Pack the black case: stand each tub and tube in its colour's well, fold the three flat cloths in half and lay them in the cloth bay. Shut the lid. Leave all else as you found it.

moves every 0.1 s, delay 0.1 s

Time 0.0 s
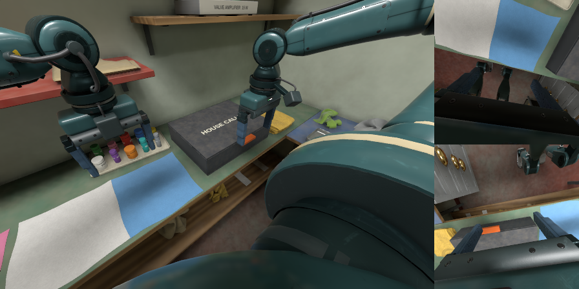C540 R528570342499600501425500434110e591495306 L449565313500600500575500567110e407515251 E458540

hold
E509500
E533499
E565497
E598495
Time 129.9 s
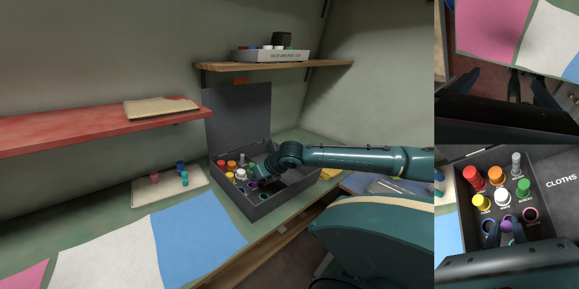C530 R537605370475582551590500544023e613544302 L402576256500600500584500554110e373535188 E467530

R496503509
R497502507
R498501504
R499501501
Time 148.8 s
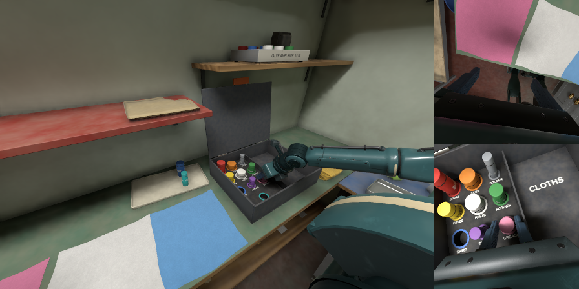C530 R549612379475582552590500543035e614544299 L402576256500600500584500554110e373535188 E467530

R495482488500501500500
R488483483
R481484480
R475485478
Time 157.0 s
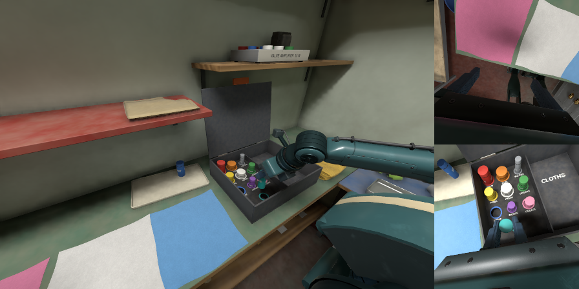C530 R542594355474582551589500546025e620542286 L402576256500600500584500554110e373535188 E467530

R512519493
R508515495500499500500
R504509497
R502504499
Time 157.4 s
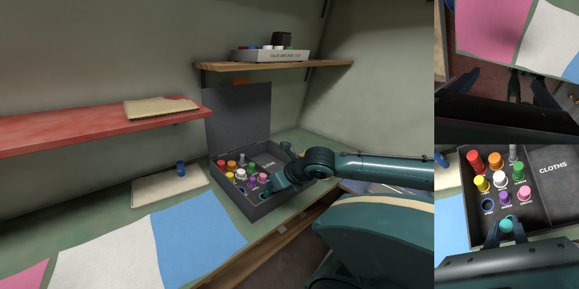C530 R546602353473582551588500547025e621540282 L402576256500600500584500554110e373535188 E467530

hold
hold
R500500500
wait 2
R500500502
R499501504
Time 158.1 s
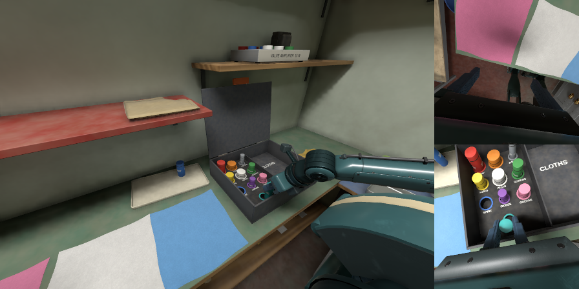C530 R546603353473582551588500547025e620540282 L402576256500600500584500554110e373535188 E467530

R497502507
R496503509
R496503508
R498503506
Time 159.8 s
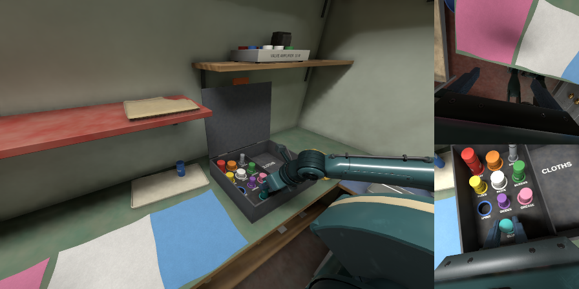C530 R545606357473582551588500547025e619541288 L402576256500600500584500554110e373535188 E467530

hold
hold
hold
R500501500
R500503500e500505500
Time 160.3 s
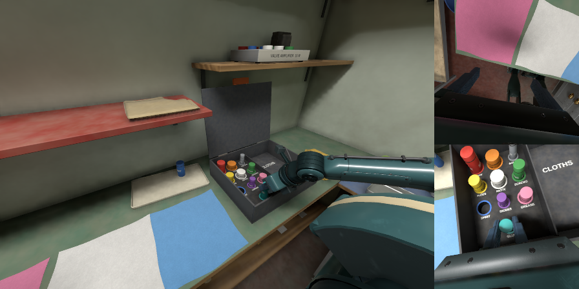C530 R544607357473582551588500547025e619541288 L402576256500600500584500554110e373535188 E467530

R500505500e501503500
R500506500e500502501
R500507500e500499502
R500507500e500499502
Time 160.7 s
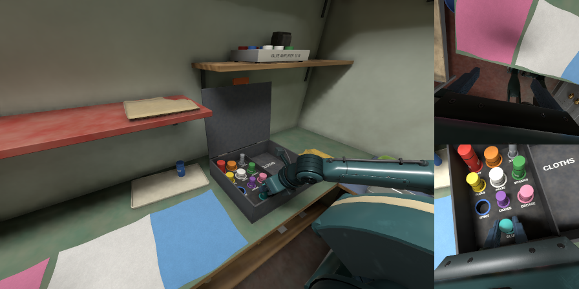C530 R545610357473582551588500547025e619542289 L402576256500600500584500554110e373535188 E467530

R500505500e499501502
R501503500
R501501500
hold
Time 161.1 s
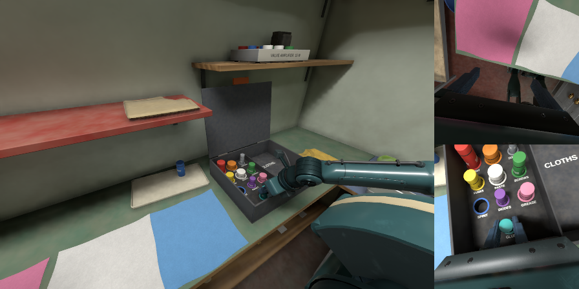C530 R545611357473582551588500547025e619542289 L402576256500600500584500554110e373535188 E467530

hold
R500500500500500500510
R500500500500500500508
hold
hold
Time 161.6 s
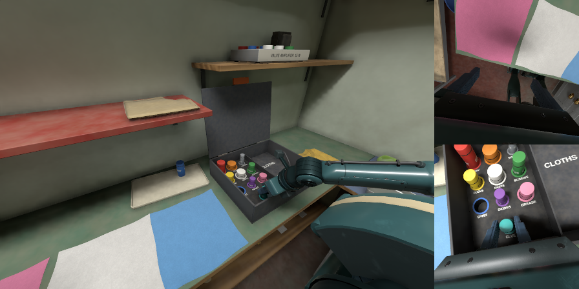C530 R545611357473582551588500547033e619542289 L402576256500600500584500554110e373535188 E467530

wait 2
R500498500
R501494499
R501489497
R501485497
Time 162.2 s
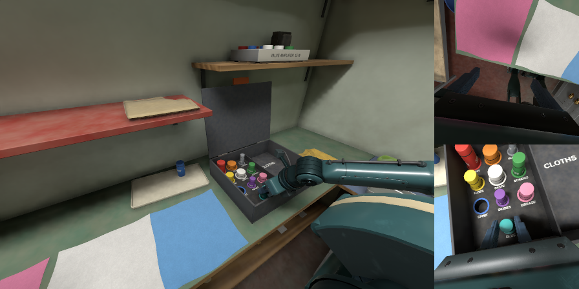C530 R545609357473582551588500547033e619542287 L402576256500600500584500554110e373535188 E467530

R498482498
R494480499
R485481502500501500500
R477484505500502500500
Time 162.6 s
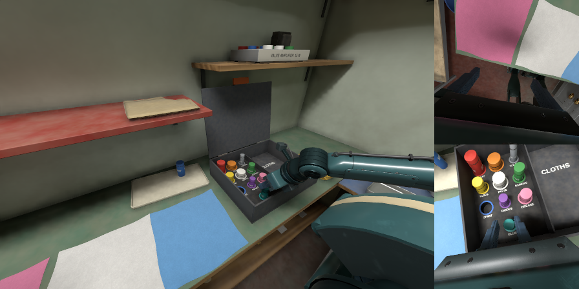C530 R543601356473582551588500547033e619542288 L402576256500600500584500554110e373535188 E467530

R468490507500503500500
R461494507500504500505
R458497508
R457500508500502500505
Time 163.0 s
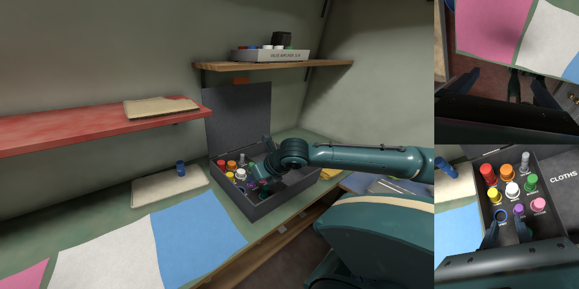C530 R528597359475582552590500543038e610546306 L402576256500600500584500554110e373535188 E467530

R456501508
R456501508500501500505
R456502508e459505536
R456503508
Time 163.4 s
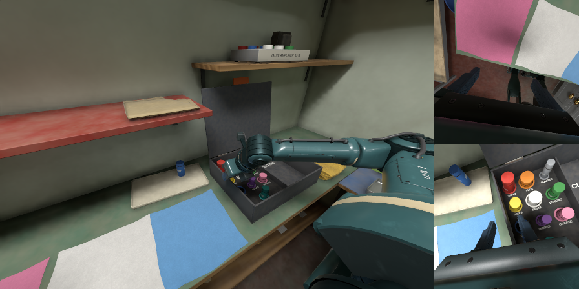C530 R509597363476582552591500541048e594549324 L402576256500600500584500554110e373535188 E467530

R457504509
R458506509
R457508510
R458509510501500500503
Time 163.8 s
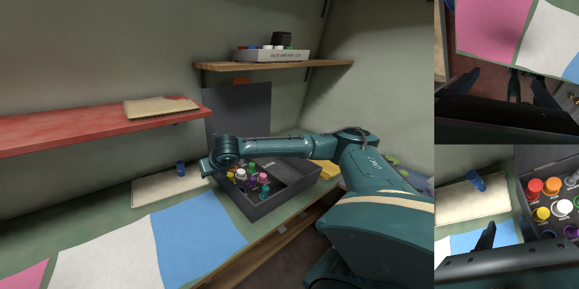C530 R489600367476582552591500541048e575552335 L402576256500600500584500554110e373535188 E467530

R459509512
R462509514
R468509519
R474508523
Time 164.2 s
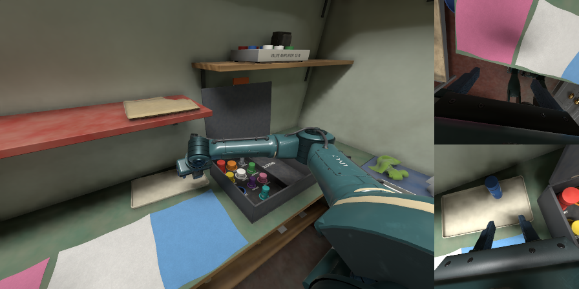C530 R472604373477582552591500541051e558555340 L402576256500600500584500554110e373535188 E467530

R480507526
R485505527e481498502
R490504524e487498501
R493502519
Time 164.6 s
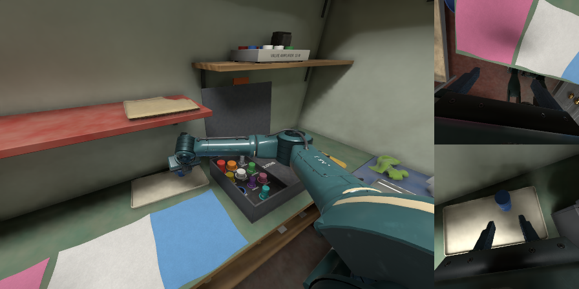C530 R464607384477582552591500541051e549555340 L402576256500600500584500554110e373535188 E467530

R495502512
R497501507
hold
hold
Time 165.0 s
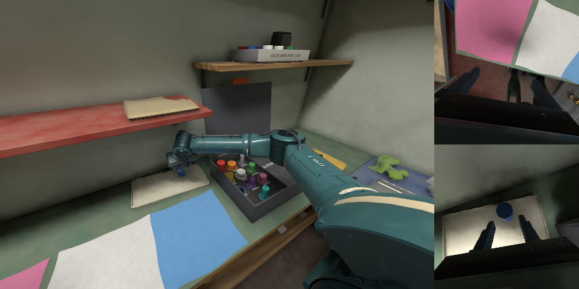C530 R462607389476582552591500541051e547556341 L402576256500600500584500554110e373535188 E467530

hold
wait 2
R499501502
R498502505
R496503508
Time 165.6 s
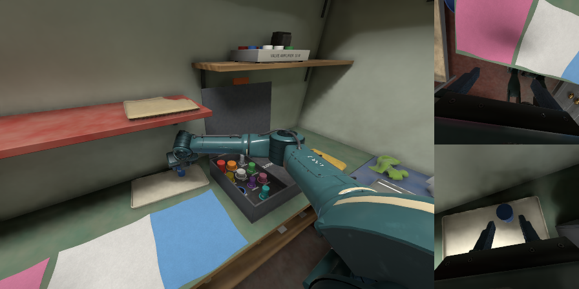C530 R461608390476582552591500541051e546556341 L402576256500600500584500554110e373535188 E467530

R495504511
R494504512
R495504512
R496503509
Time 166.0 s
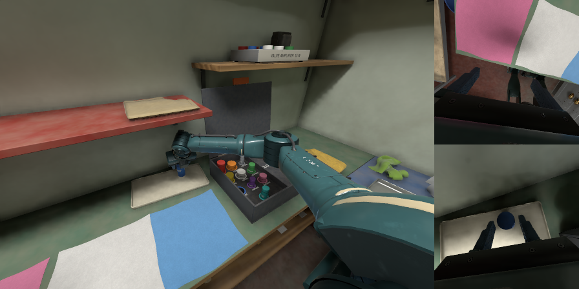C530 R459610395476582552591500541051e542557340 L402576256500600500584500554110e373535188 E467530

R497502505
R499501503
hold
hold
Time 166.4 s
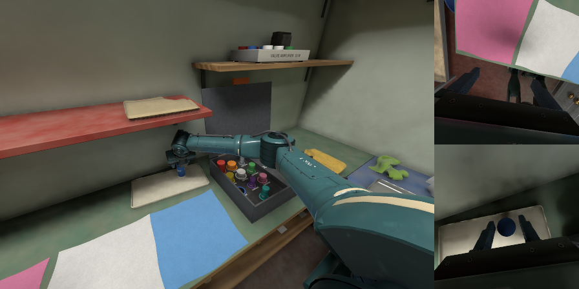C530 R458610397476582552591500541051e541557340 L402576256500600500584500554110e373535188 E467530

hold
R500500499500500500494
hold
R501500500500500500494
hold
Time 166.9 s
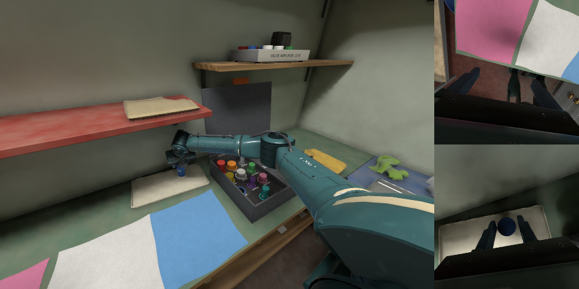C530 R458610396476582552591500541041e541557340 L402576256500600500584500554110e373535188 E467530

R500500500500500500494
hold
R500500500500500500494
hold
R500500500500500500494
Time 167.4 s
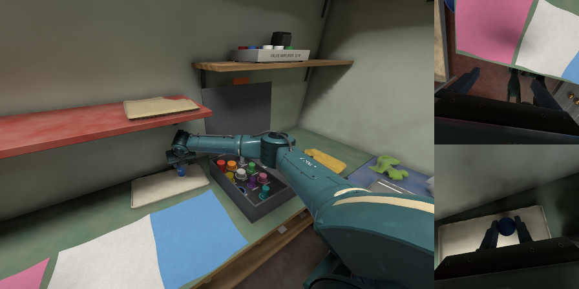C530 R458610397476582552591500541034e541557340 L402576256500600500584500554110e373535188 E467530

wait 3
R500498500
R500496500
R501494498
R503492494
R506492489
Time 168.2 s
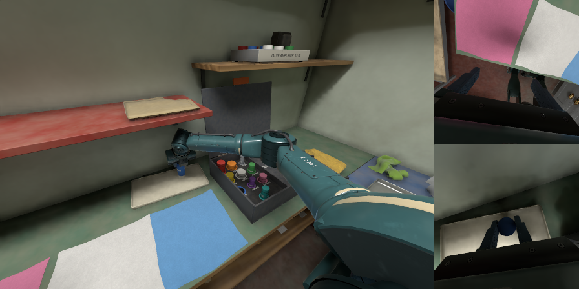C530 R459608395476582552591500541034e543556340 L402576256500600500584500554110e373535188 E467530

R508493483
R511495476
R513496471
R515497468
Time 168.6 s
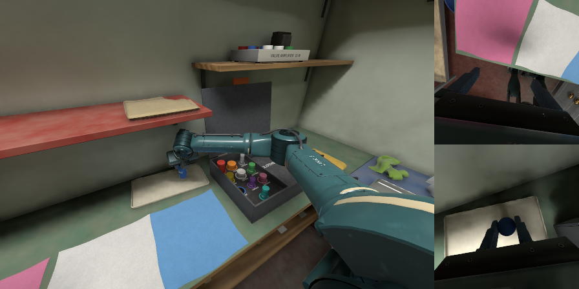C530 R464605385476582553591500541034e550556340 L402576256500600500584500554110e373535188 E467530

R516496468
R517493468
R520491468
R524490470e525493496
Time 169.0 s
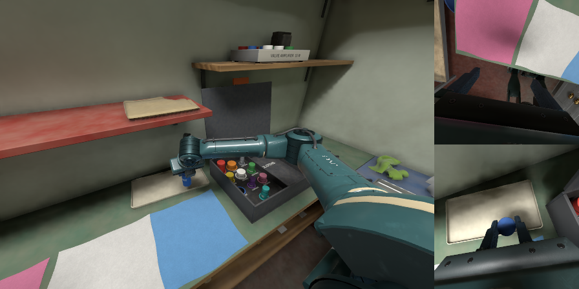C530 R471603371476582553591500541034e560555339 L402576256500600500584500554110e373535188 E467530

R528489473e527491495
R532487476
R535487477
R536485479
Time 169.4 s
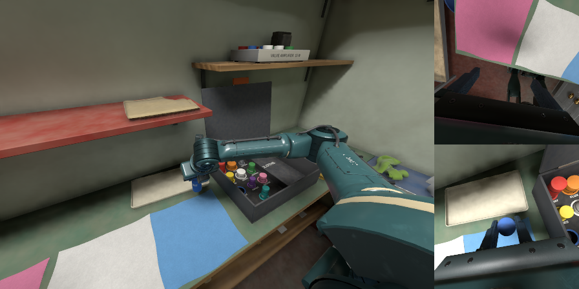C530 R485597359476581553591500541034e573551336 L402576256500600500584500554110e373535188 E467530

R536485481
R536483487
R536483493499499500500
R536484501499498500500
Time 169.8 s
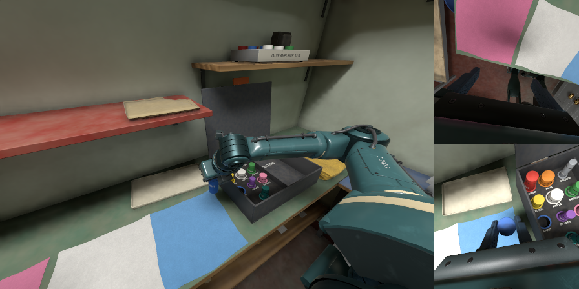C530 R501590353476582552591500542034e589548328 L402576256500600500584500554110e373535188 E467530

R536486508500496499500
R536491514500494499500
R536497517500492500500
R533503515500491501500
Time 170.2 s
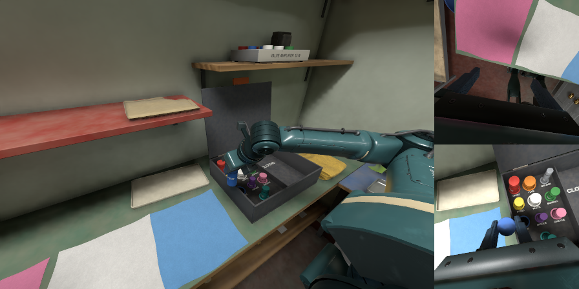C530 R517586358472582550587500550034e605546313 L402576256500600500584500554110e373535188 E467530

R527509510500491500500
R519518503500491500500
R512524498500491500500
R508524494500492500500
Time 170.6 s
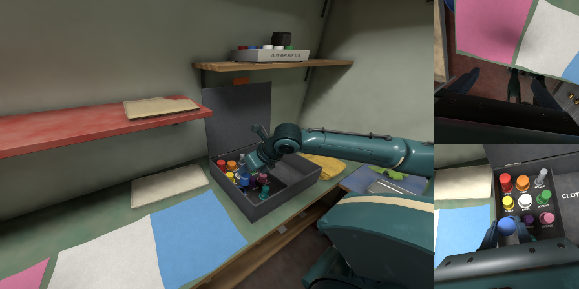C530 R526593360465582545579500561034e613545302 L402576256500600500584500554110e373535188 E467530

R505522493500494500500
R503516494500495500500
R502510497
R501505499500499500500
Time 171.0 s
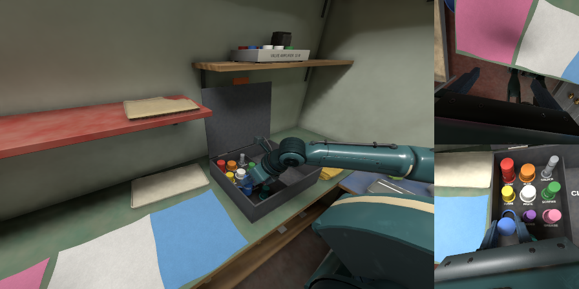C530 R527600358461582543574500567034e614544299 L402576256500600500584500554110e373535188 E467530

hold
hold
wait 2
R498500501
R497500503
